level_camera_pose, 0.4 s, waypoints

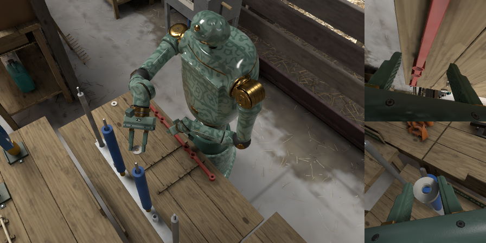R -162 905 539, -11 64 -76, -99 0 14, 37. L -42 1363 946, -34 81 47, -82 0 -58, 70. Base. Camera 1443, 0 81 59, 100 -1 0
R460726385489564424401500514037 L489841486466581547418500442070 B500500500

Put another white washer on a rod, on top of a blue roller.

R459728375489564424401500514000 L489841487
